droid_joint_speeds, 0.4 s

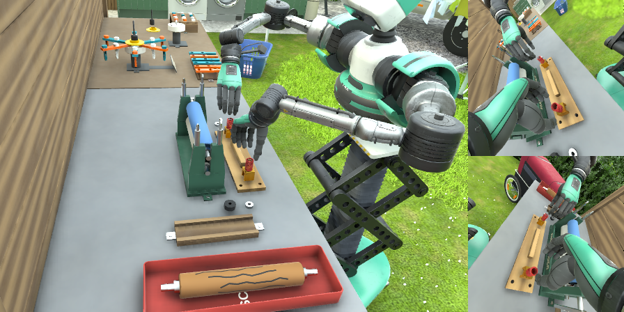R joints 111 58 -102 110 116 -54 -36, 460 -107 133, 0 1 -100, 17 98 1, 48, tips 15 15 124, 21 78 126, 4 79 125, -12 79 122, -27 81 109. L joints 106 61 -98 109 117 -59 -44, 458 136 122, 0 1 -100, -10 100 1, 47, tips 15 -16 124, 21 -78 125, 4 -78 125, -13 -79 122, -27 -81 109. Torso joints 222. Base. Camera 741 958 664, -23 -80 -55, -97 22 8

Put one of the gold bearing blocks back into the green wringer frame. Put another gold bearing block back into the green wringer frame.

[-0.07, -0.02, 0.00, -0.10, 0.14, -0.11, -0.41, 0.49, 0.000, 0.000, 0.000, 0.000, 0.000, 0.000, 0.000, 0.000, 0.000, 0.000, 0.000, 0.000, 0.000, 0.000, 0.000, -0.04, -0.07, 0.01, -0.04, 0.04, -0.03, -0.13, 0.50, 0.000, 0.000, 0.000, 0.000, 0.000, 0.000, 0.000, 0.000, 0.000, 0.000, 0.000, 0.000, 0.000, 0.000, 0.000, -0.005, 0.000, 0.000, 0.000]
